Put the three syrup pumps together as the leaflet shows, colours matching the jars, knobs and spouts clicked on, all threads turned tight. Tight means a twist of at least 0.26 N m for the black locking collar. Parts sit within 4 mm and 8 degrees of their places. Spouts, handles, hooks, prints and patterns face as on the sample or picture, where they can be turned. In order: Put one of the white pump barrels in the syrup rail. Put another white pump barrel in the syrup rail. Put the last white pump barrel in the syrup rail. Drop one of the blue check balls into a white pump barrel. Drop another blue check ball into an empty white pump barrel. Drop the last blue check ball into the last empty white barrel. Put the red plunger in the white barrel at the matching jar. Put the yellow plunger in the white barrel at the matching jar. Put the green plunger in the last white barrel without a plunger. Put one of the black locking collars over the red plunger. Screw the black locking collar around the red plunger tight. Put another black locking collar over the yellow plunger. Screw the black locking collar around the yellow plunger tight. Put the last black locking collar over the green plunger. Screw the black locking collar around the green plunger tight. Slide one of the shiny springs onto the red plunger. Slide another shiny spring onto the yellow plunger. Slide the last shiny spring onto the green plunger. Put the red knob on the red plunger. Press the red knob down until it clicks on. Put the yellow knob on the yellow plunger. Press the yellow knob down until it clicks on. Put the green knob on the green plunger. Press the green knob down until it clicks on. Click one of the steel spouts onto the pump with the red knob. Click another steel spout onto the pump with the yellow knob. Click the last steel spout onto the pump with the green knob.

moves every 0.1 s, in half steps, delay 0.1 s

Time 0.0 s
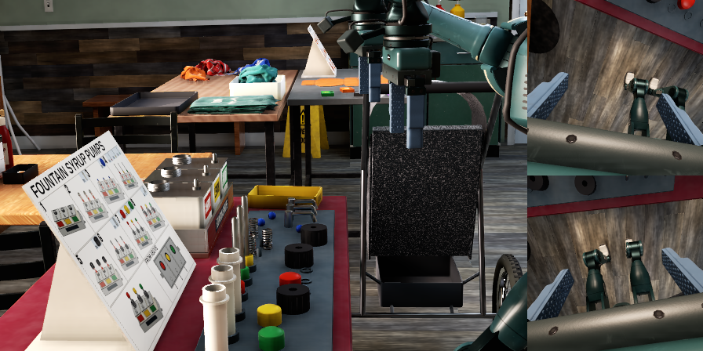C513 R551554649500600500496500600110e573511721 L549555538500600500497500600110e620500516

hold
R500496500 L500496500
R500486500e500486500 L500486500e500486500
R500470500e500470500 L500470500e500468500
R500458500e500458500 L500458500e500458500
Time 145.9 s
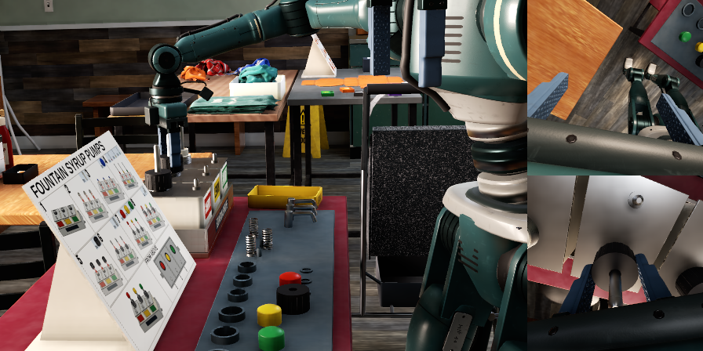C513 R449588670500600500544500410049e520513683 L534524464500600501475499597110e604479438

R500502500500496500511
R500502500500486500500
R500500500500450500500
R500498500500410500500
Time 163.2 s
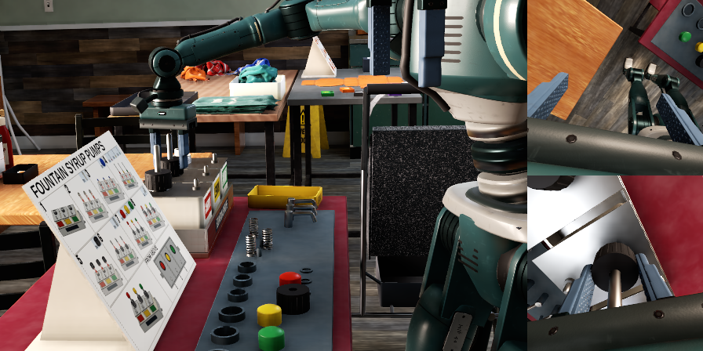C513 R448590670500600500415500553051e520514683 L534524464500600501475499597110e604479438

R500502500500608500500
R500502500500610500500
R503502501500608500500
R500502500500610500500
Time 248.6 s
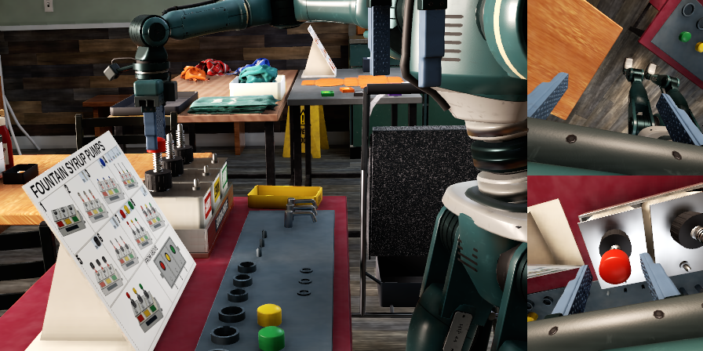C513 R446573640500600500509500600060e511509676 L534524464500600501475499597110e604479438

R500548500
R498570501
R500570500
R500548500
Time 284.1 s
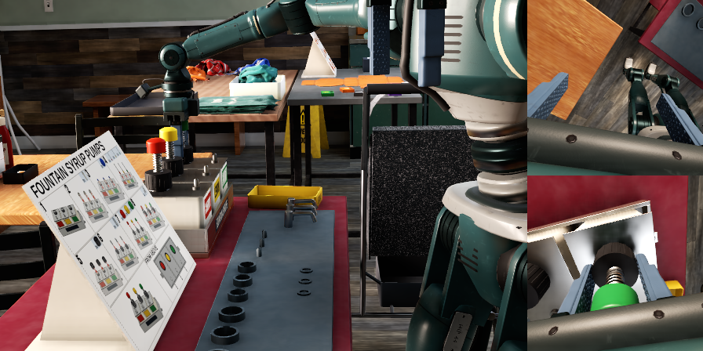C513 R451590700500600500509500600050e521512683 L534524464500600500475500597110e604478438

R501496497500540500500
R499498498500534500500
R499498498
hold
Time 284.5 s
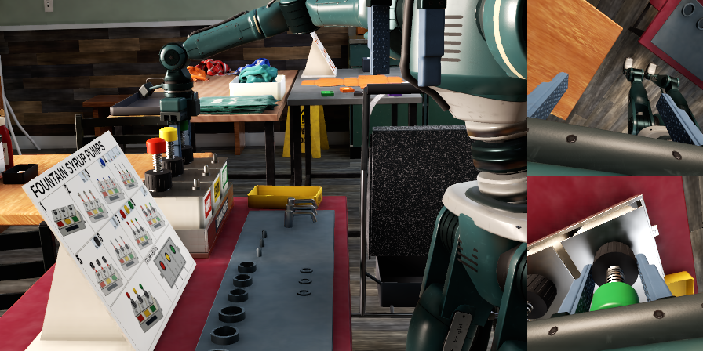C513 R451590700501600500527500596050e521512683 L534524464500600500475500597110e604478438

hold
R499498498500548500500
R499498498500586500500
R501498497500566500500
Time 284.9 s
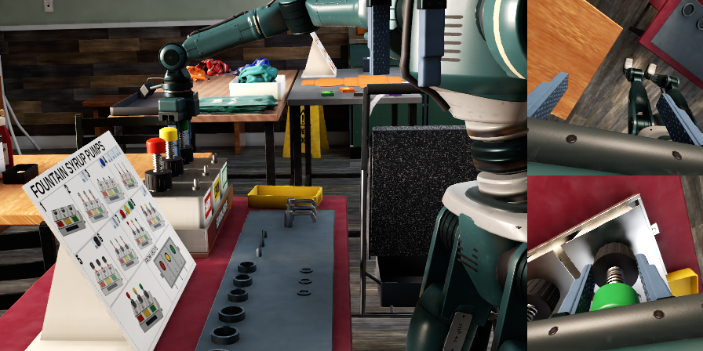C513 R451590700501600499546500589051e521512683 L534524464500600500475500597110e604478438

R499498498501528502500
hold
hold
R499498498500548500500
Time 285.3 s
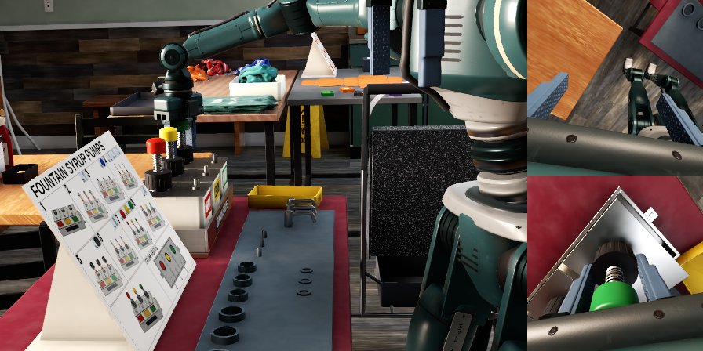C513 R451590700500600499563500578050e521512684 L534524464500600500475500597110e604478438

R499498498500584500500e497492497 Le500502500
R499498498500566500500
hold
hold
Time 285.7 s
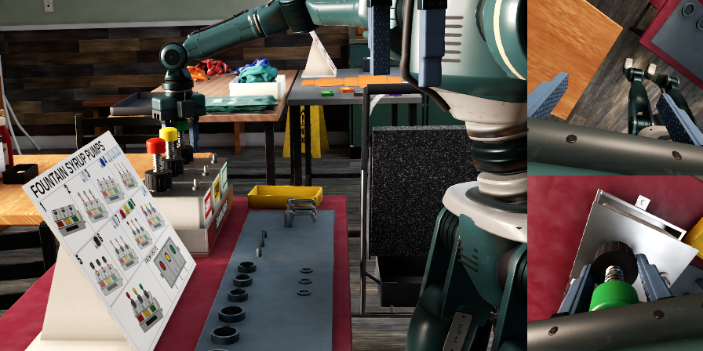C513 R451589700500600500588500548050e521511683 L534524464500600501475499597110e604478438

hold
R498500501500550500500
R498500501500586500500
R498500501500566500500
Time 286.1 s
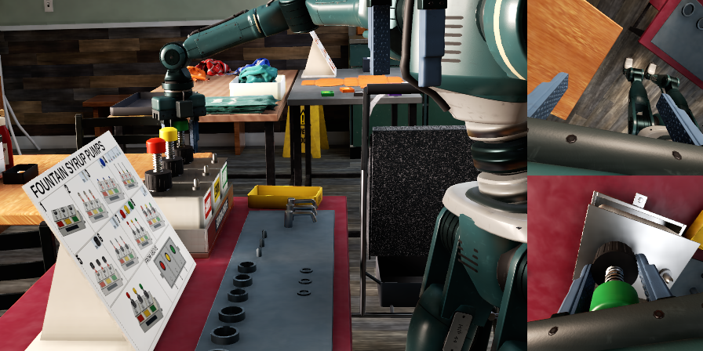C513 R451589700501600499596500528051e520511683 L534524464500600501475499597110e604478438

R500500500500528500500
hold
hold
R500500500502548499500
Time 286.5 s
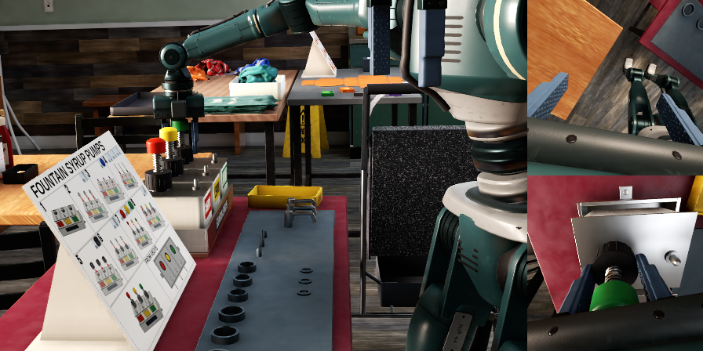C513 R451589700500600499600500509050e521511683 L534524464500600500475500597110e604478438

R500500500502586499500
R500500500500566500500
R501500502500528500500
hold
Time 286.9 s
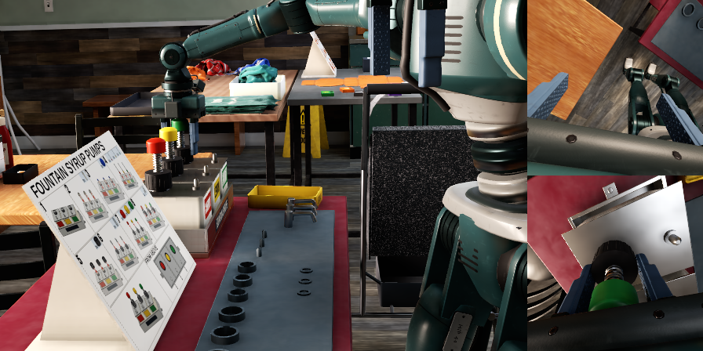C513 R451589700500600499596500471050e521511683 L534524464500600501475499597110e604478438

hold
R501502502500550500500
R501502502500586500500
R501500502500566500500
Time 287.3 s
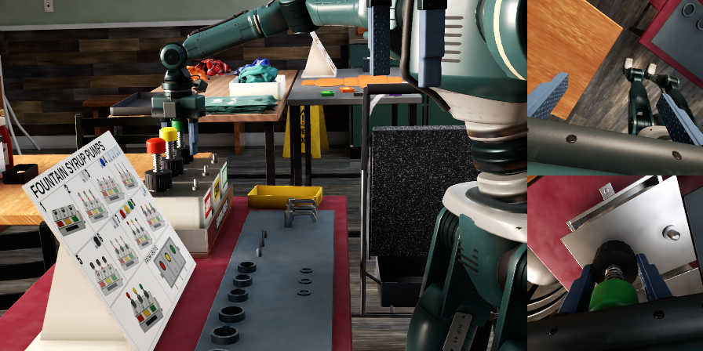C513 R451589700500600499587500451051e521512683 L534524464500600501475499597110e604478438

R501500502500528500500
hold
hold
R502500499500496500500
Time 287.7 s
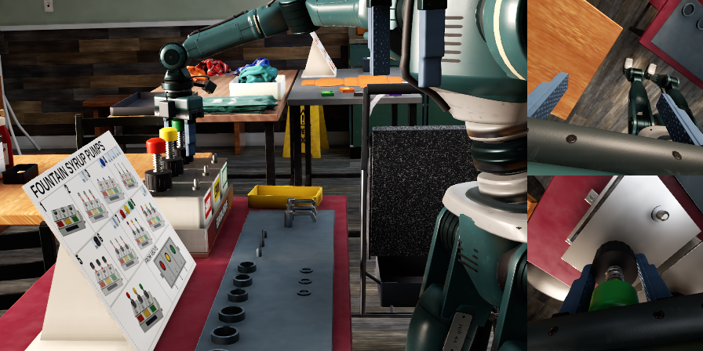C513 R451589700500600499576499436050e521512683 L534524464500600501475499597110e604478438

R502500499500490500500
R500500500500490500500
hold
hold
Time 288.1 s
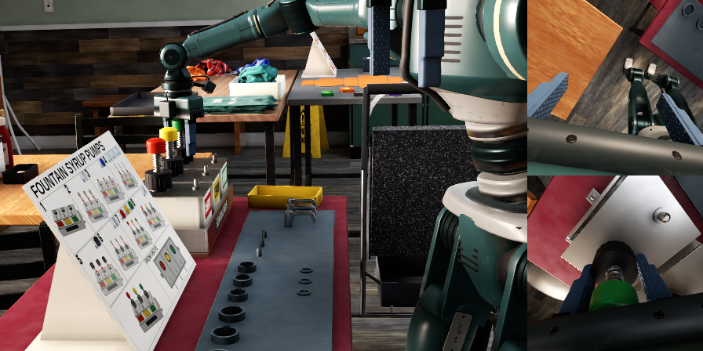C513 R451589700500600499579499438050e521512683 L534524464500600501475499597110e604478438

R500500500500518500500
R501500502500538500510
R502500499500532500500
hold
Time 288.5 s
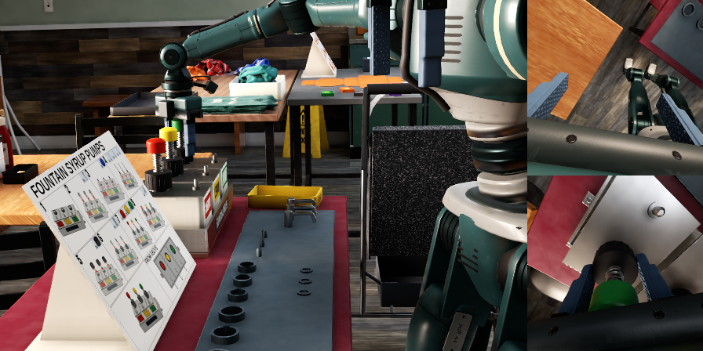C513 R451590700500600499567499426060e521512684 L534524464500600501475499597110e604478438

hold
R498498501
R498482501e500488500 Le498500501
R500458500
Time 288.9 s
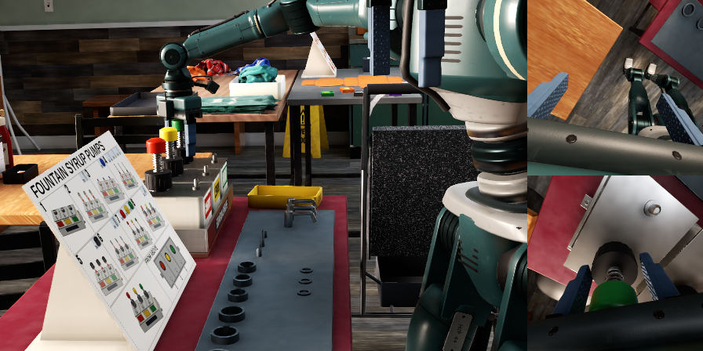C513 R451588700500600499566499425060e521511684 L534524464500600500475500597110e604478438

R500428500
R502406499
R504410499500490500500
R507426497500480500471
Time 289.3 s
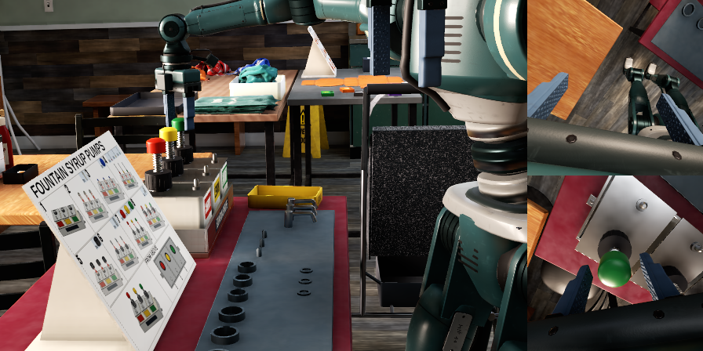C513 R451570700500600500568500427060e525507686 L534524464500600501475500597110e604478438

R520448497501470497500
R531468492501464497500
R541484491500462500500
R546496491498462501500
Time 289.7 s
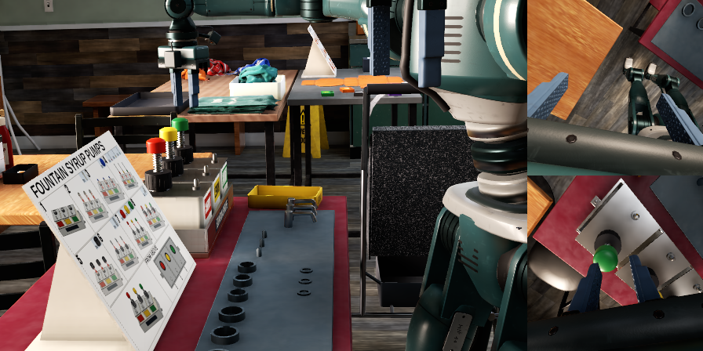C513 R458561699500600500585500447031e533508690 L534524464500600501475499597110e604478438

R548506491499462498500
R545512489499462498500
R543516490500462500500
R543520490500462500500
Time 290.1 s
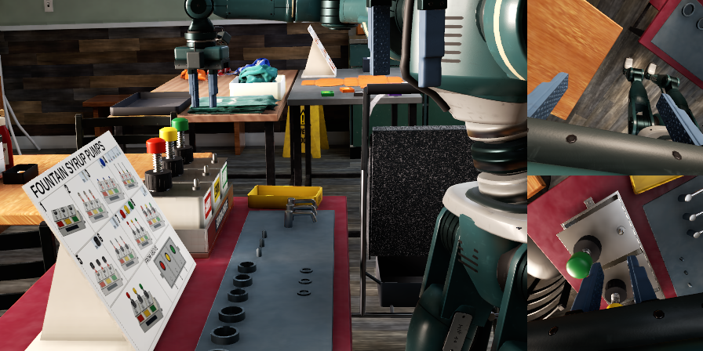C513 R468564697500600500596500474031e543513693 L534524464500600501475499597110e604478438

R543522490499462498500e541526506
R541524491499462498500e538528505
R540526492500462500500
R540528492500464500500
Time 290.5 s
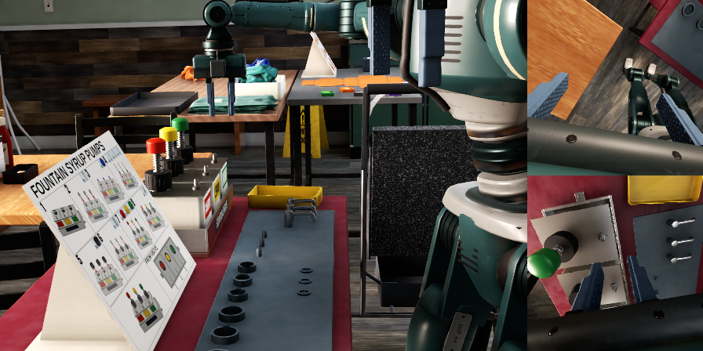C513 R477569695500600501600500503031e553519695 L534524464500600501475500597110e604478438

R538528492500464500500
R538528492497462499500
R538530492499462498500
R536532493500462500500
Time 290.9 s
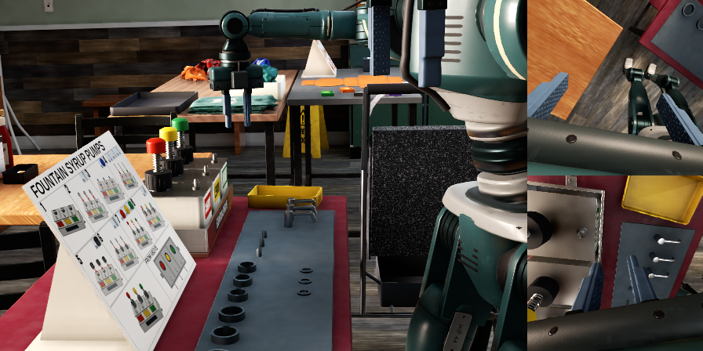C513 R486575693500600500595500532031e561522695 L534524464500600501475499597110e604478438

R536532493500462500500e537518497
R536532493500464500500
R533532492500464500500
R533534492499462498500
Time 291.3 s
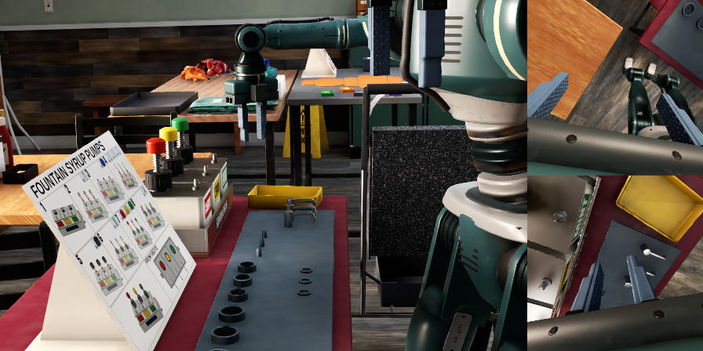C513 R494582692500600500582500557031e569525695 L534524464500600501475499597110e604478438

R534534494499462498500
R532534494500462500500e534510494
R531536492500462500500e531512492
R531536492500462500500
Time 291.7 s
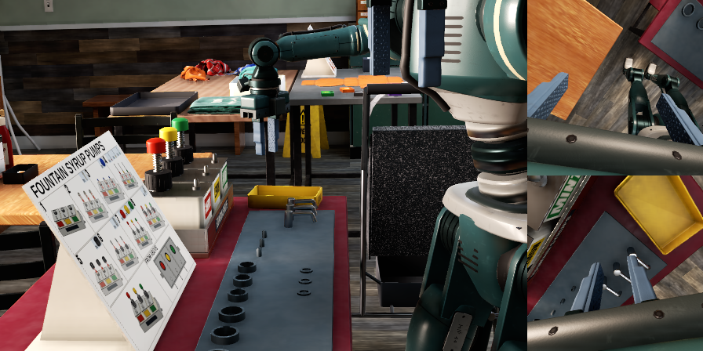C513 R501590690500600500562500579031e576527693 L534524464500600500475500597110e604478438

R532536494500462500500
R529538493500462500500
R528538494500462500500
R526538495500464500500e519504495
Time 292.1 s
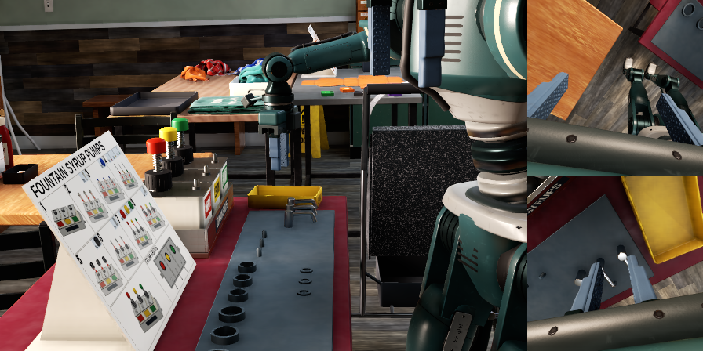C513 R507599689500600500536500593031e581526692 L534524464500600501475499597110e604478438

R522540496498464501500e513506495
R518540497500464500500e506502498
R512534498500472500500
R506522498500482500500
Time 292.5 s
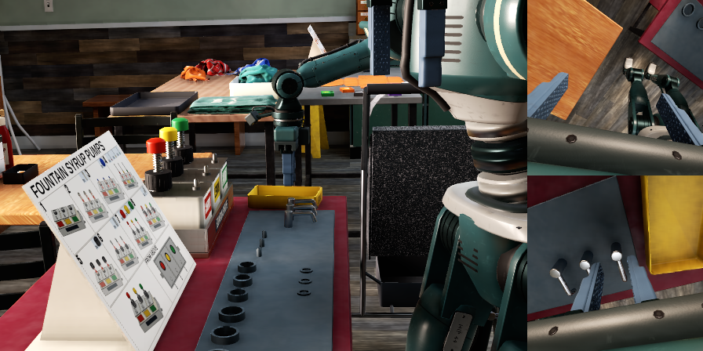C513 R511607688500600500511500599031e583527692 L534524464500600501475499597110e604478438

R502510499
R500504500500498500500
hold
hold
R501510502501500502500
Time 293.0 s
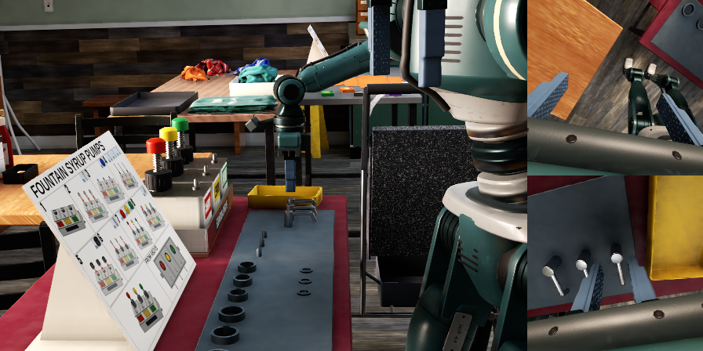C513 R512609688500600500507500600031e582526692 L534524464500600501475499597110e604478438

R501522502500500504500
R499534503
R499540503501500502500
R498534501e491514499
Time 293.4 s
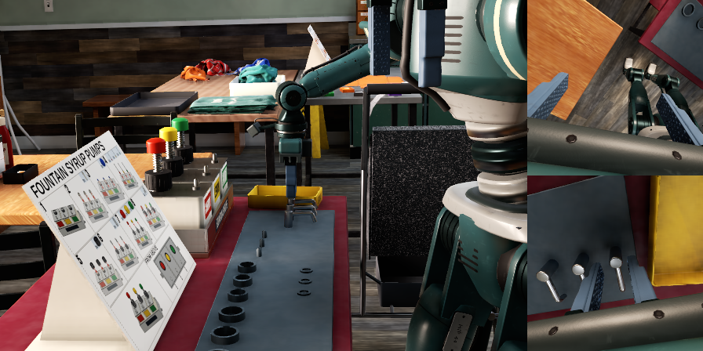C513 R511614689498600500507500600031e581527692 L534524464500600501475499597110e604478438

R500526500501500502469e495514498
R500514500
R500504500500502500500
hold
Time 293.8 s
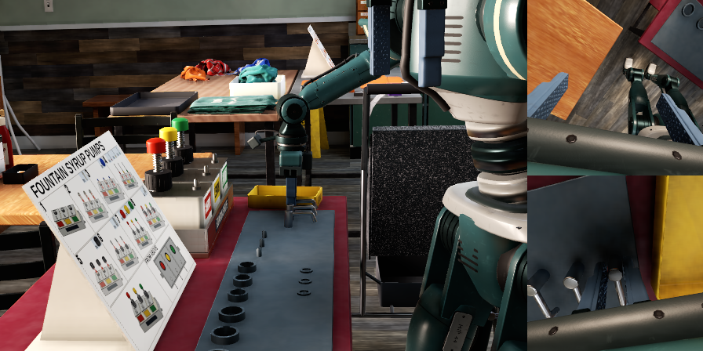C513 R511619689497600500508500600017e580529692 L534524464500600501475499597110e604478438

hold
R497482497
R493460492
R472440472
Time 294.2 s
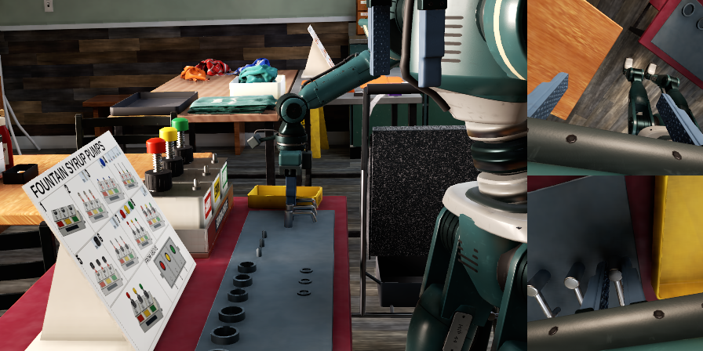C513 R511616689498600501508499600016e580528692 L534524464500600500475500597110e604478438

R452428452498498501500e475492507
R442430443499498498500e455494511
R438436438499500498500e430480513
R434442433501500497500e412456516
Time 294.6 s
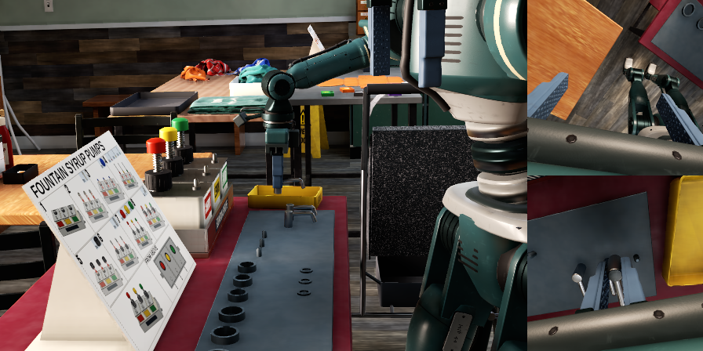C513 R501602678498600500507500600016e571525694 L534524464500600501475499597110e604478438

R433448429e404450511
R432452427499498498500e402462501
R430456428e403472492
R428460427497500499500
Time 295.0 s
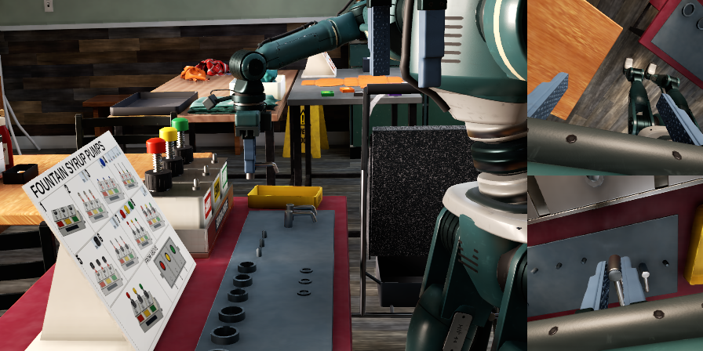C513 R487590662499600501507499600016e549516695 L534524464500600500475500597110e604478438

R427464425
R427470425499500498500
R430478428
R445490444e428472463
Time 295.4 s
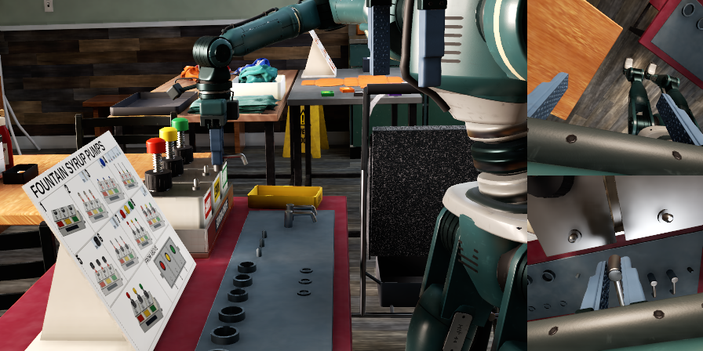C513 R471583645501600500507500600016e527509687 L534524464500600500475500597110e604478438

R463500465500498500500
R483502483
hold
hold
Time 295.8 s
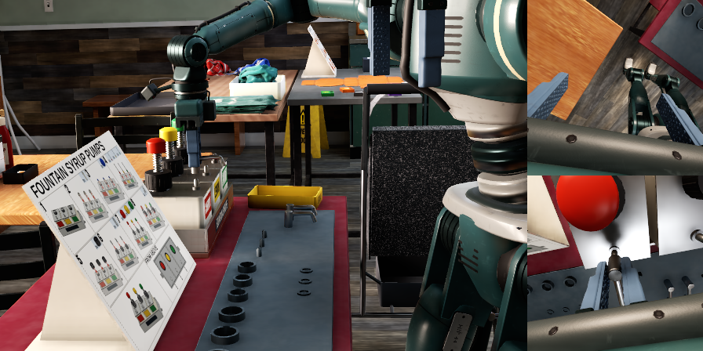C513 R464583638501600501506499600016e520506683 L534524464500600500475500597110e604478438

hold
hold
R501508502
R501516502498498501500
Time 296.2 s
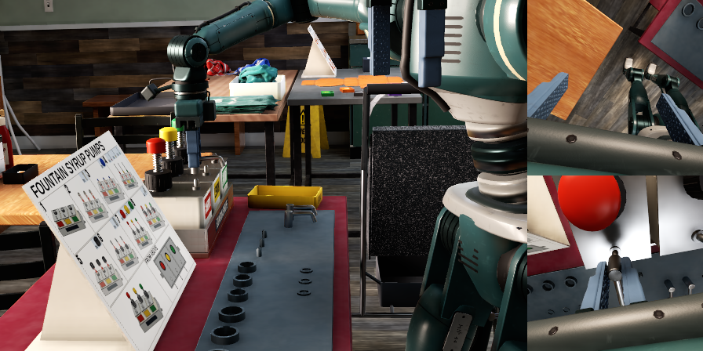C513 R464583639501600500506499600016e520506683 L534524464500600501475499597110e604478438

R501522502
R501522502500498500500
R500520500
R500520500
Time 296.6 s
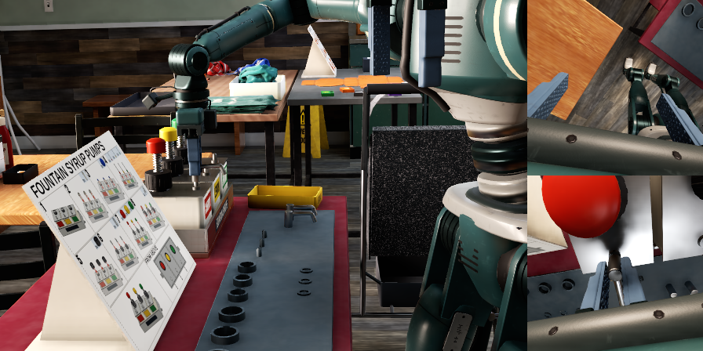C513 R465588639501600500504500600016e520507683 L534524464500600501475499597110e604478438

R500520500
R500520500
R501528502
R501534502e495514498
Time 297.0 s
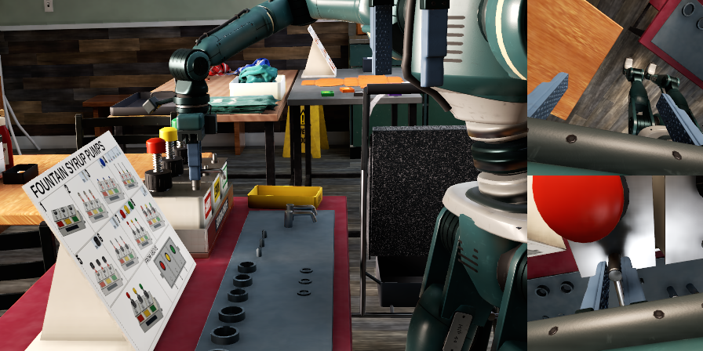C513 R465589639500600500505500600016e519508682 L535524464500600501475499597110e604478438

Re498518501
hold
hold
hold
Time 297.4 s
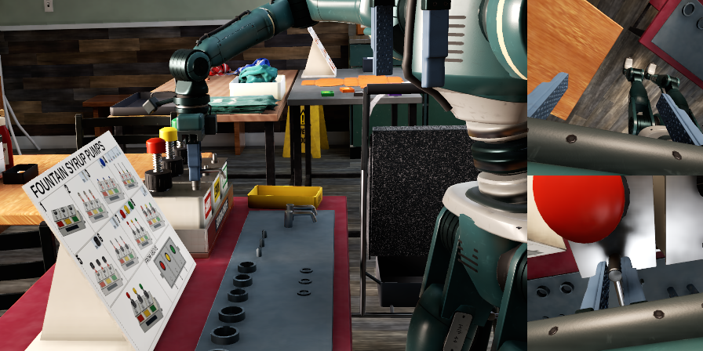C513 R464589638500600500505500600016e519509682 L535524464500600501475499597110e604478438

R501536502
R501540502
R501542502
R503542501
hold
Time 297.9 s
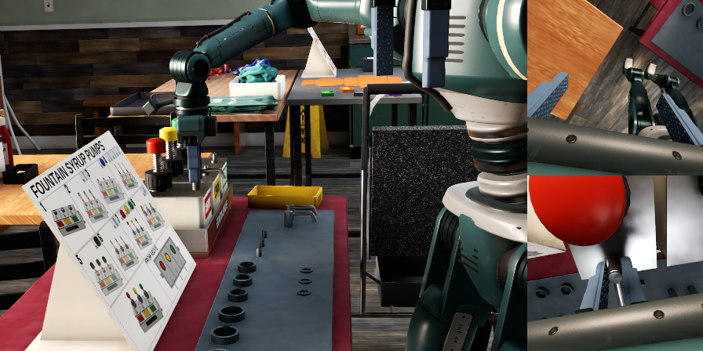C513 R464590638500600500504500600017e519510682 L535524464500600501475499597110e604478438

hold
hold
R503526501
R503518501
R503510501
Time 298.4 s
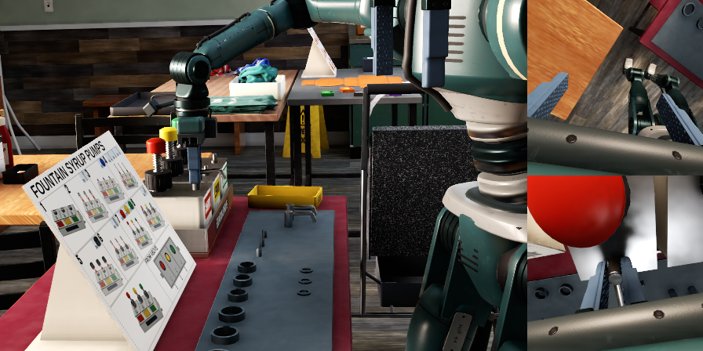C513 R464591638500600500505500600016e519510683 L535524464500600501475499597110e604478438

R503502501499500498510
hold
hold
R500498500
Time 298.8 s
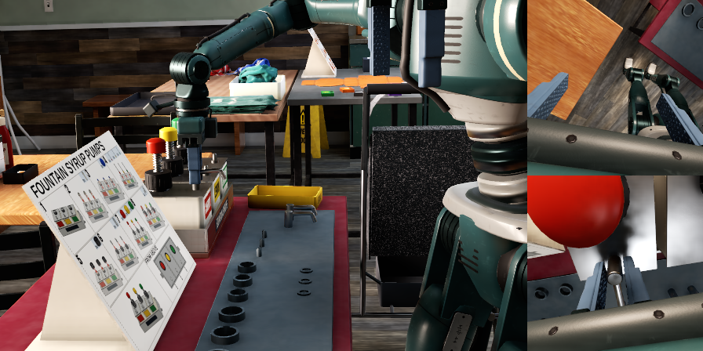C513 R465591639500600500505500600026e520510683 L534524464500600501475500597110e604478438

R499496498
R499482498
R503464501
R514438508
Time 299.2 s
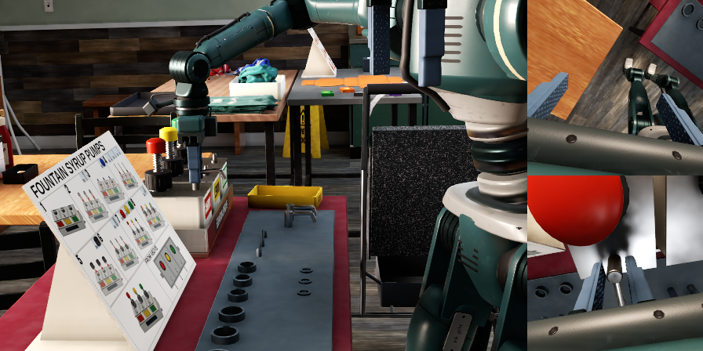C513 R465588639501600500504500600026e521509683 L534524464500600500475500597110e604478438

R529426515500500500504
R554450531
R578486543500502500500
R589516548
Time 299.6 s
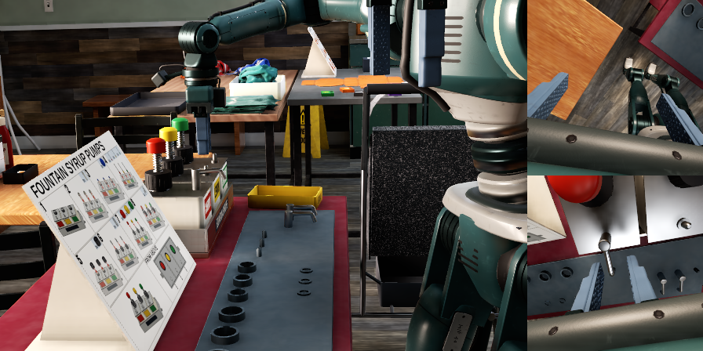C513 R473576644500600500505500600030e535511691 L534524464500600501475499597110e604478438

R588536546
R583550544e591530515
R578558541501502497500e590530511
R572566537500502500500
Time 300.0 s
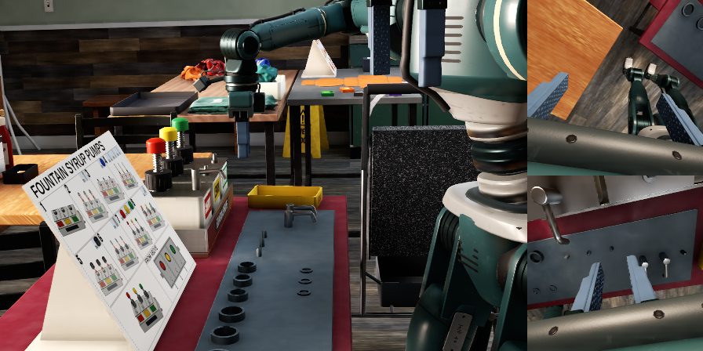C513 R492584654500600500505500600030e556517695 L534524464500600501475499597110e604478438

R569570536
R564576534
R554576529e528482500
R535562519500502500500e496474501
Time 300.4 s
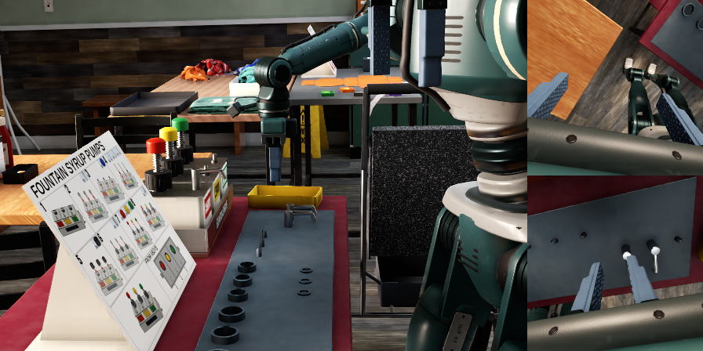C513 R506600662500600499506501600030e568517696 L534524464500600501475499597110e604478438

R516544509e479480501
R503522503
R500506500
hold
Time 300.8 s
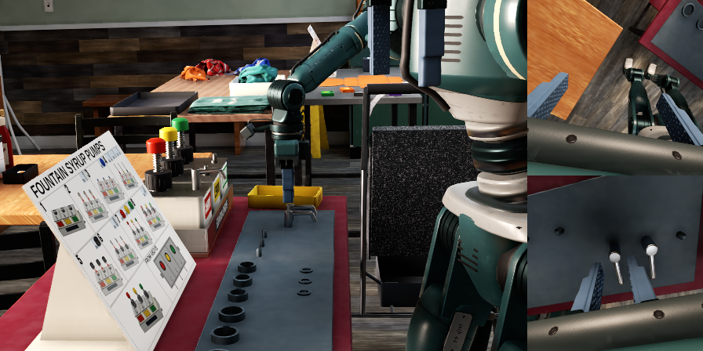C513 R510608664500600499507501600030e566514696 L534524464500600500475500597110e604478438

R500500500
R500502500
R498512501501502502500
R498522501502504506500
R500534500e468490501
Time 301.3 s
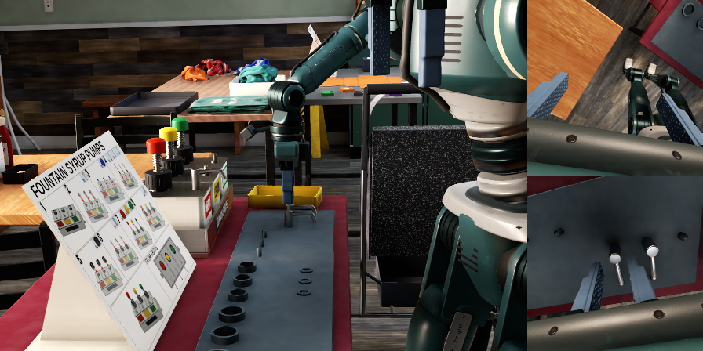C513 R509610664499600500508500600030e564514696 L534524464500600501475499597110e604478438

R499540498501502502500e456486502
R497536499501500502500e459494498
R498526501501500502470e471500498
R500514500e483498500
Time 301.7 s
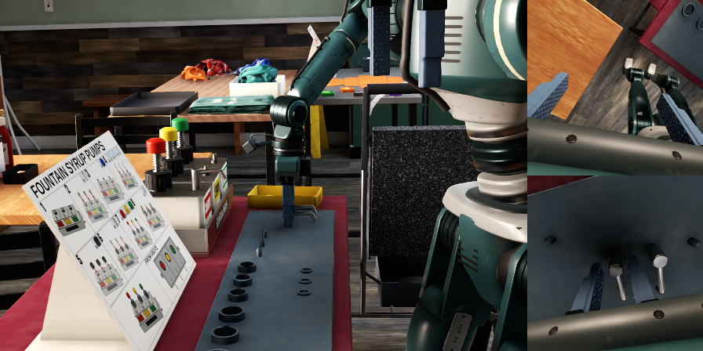C513 R509618664497600501509500600029e556512696 L534524464500600501475499597110e604478438

Re492496501
hold
hold
hold
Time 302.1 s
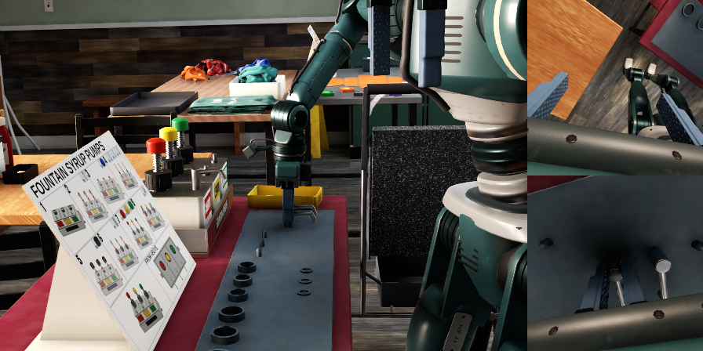C513 R509619664497600500510500600016e555512696 L534524464500600501475499597110e604478438

R498484501
R494466500e518486502 Le500500500
R482442503500500500500
R465424504500500500500
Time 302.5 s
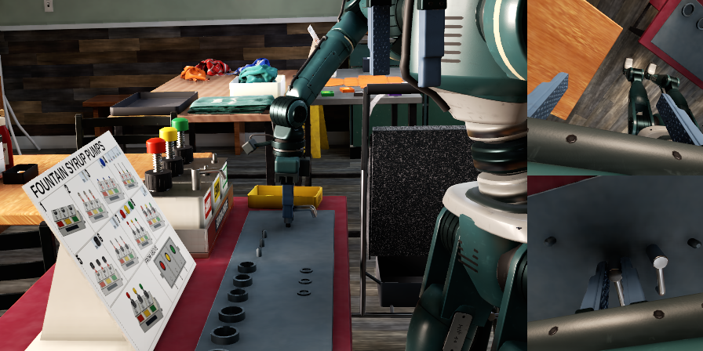C513 R508614664497600500509500600016e558510696 L534524464500600501475499597110e604478438

R453418507499500498500
R443420507499498498500
R433426508501498497500
R426434508
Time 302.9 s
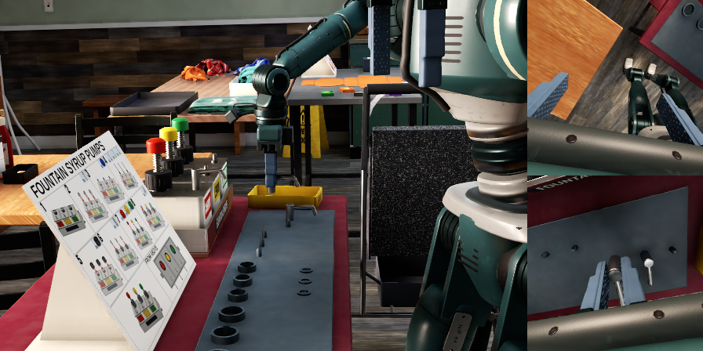C513 R497596665498600500509500600016e558510696 L534524464500600500475500597110e604478438

R423440510499500498500
R418448509499498498500
R412462512
R414476511
